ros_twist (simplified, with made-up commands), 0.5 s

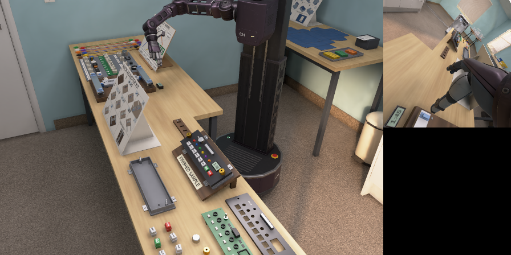R 419 -394 960, 4 3 -100, 56 83 5, 81, tips 13 -10 103, 20 89 104, 5 89 105, -9 33 55, -18 33 50. Base. Camera 1734 843 1707, -66 -50 -55, -60 80 0

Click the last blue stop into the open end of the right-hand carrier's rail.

twist: {linear: {x: -0.001, y: 0.008, z: 0.004}, angular: {x: 0.00, y: 0.00, z: 0.00}}
gripper: {position: 0.081}
thumb: {thumb_x: 0.000, thumb_y: 0.000, thumb_z: 0.000}
index: {index_x: 0.000, index_y: 0.000, index_z: 0.000}
middle: {middle_x: 0.000, middle_y: 0.000, middle_z: 0.000}
ring: {ring_x: 0.000, ring_y: 0.000, ring_z: 0.000}
little: {little_x: 0.000, little_y: 0.000, little_z: 0.000}
cmd_vel: {linear: {x: 0.000, y: 0.000}, angular: {z: 0.000}}
